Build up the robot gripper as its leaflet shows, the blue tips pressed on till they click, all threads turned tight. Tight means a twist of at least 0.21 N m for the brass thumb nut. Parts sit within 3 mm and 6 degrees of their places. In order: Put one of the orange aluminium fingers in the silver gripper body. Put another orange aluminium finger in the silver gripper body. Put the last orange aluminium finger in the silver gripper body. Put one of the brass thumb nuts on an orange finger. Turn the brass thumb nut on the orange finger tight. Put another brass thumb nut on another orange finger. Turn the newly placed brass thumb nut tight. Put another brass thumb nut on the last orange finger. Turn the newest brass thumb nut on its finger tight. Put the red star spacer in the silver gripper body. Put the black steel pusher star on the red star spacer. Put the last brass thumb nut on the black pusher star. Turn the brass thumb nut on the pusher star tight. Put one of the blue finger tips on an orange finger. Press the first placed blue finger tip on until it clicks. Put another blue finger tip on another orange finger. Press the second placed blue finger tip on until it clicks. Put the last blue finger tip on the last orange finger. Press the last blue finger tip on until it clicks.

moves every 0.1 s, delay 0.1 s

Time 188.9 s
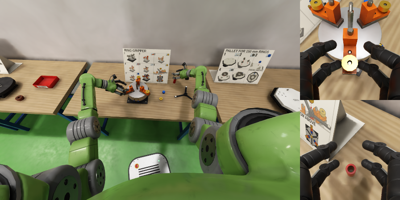C557 R559660427452562563580500561040t518472647i518528647m482528646r482472647e567605315 L452650374567566534545500411043t518529646i518470647m482478643r482522644e434604278

Lm500496501r500504501
Lm500494502r500506502
Lm500494502r500506502
hold
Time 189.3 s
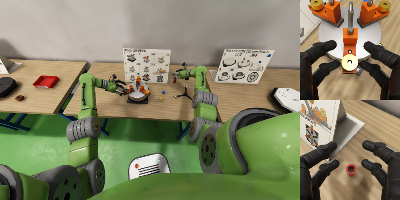C557 R559660427452562563580500561040t518472647i518528647m482528646r482472647e567605315 L452650374567566534545500411043t518529646i518470647m482475645r482525645e434604279

hold
Re501493504 L500491499500500501500
Re501492504 L500483499499500504500t500498501i500503500m500502501r500498501e502495503
L500486499496500509500t500492500i500509499m500508500r500492500e504494506
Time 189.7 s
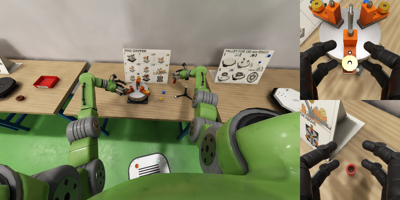C557 R559661427452562563579500561040t518472647i518528647m482528646r482472647e567605315 L452648374566567534546500411043t518529646i518470647m482471646r482529646e434604278

L500495498493500513500t500488500i500512500m500512500r500488500e506492509
L500497499492500515500t500496499i500507499m500507499r500493499
L500499498492500515500t500486495i500521492m500521492r500479492
L500498499492500515500t500498500i500503500m500503500r500497500
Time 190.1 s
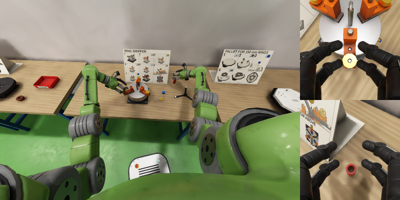C557 R559662427452562563580500561040t518472647i518528647m482528646r482472647e567604316 L452647374554580528545500411024t518520646i518480647m482480646r482520646e437601281

Re500498502 L499497499492500516500t500493498i500511497m500510497r500490497e510491514
L500498498492500516500t500504503i500493504m500493504r500507504
L500499498493500516500
Re500498502 L500498499493500516500e513491516
